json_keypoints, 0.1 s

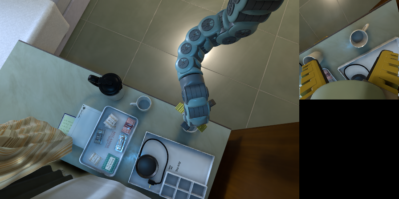R 443 -169 225, -6 12 -99, 90 43 -1, 87. Camera 468 -370 1074, -19 8 -98, 37 93 0
{"arm": {"points": [450.3, -184.2, 343.6, 394.3, -192.2, 225.1, 491.0, -146.6, 224.5]}}

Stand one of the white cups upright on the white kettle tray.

{"arm": {"points": [456.3, -196.4, 337.4, 397.3, -189.2, 220.2, 499.7, -158.3, 219.4]}}
